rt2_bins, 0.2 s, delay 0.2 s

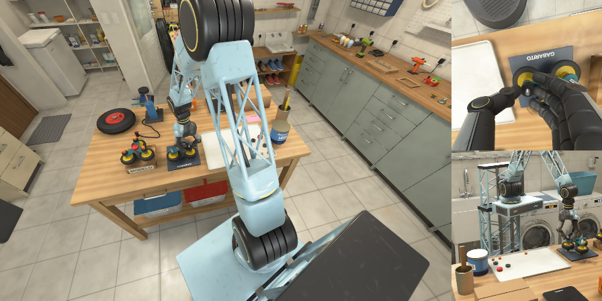R 654 -37 994, 1 0 -100, 54 84 0, 23, tips 0 -22 175, 30 19 177, 0 24 179, -30 16 177. Camera 4 160 1711, 54 -37 -76, -56 -83 0

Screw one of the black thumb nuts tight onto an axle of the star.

0 128 128 128 127 128 49 242 128 129 128 128 127 128 128 127 128 128 127 128
